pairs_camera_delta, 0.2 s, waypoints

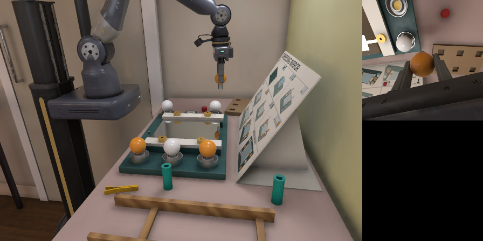R 152 -163 945, 6 93 37, 5 -37 93, 41. Base. Camera 375, -5 -93 -37

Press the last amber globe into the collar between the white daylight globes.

position x=-48 y=+8 z=-8 rotation rx=+0.4 ry=+3.1 rz=+1.7 grip=-9 | base forward=+0 left=+0 turn_left=+0.0
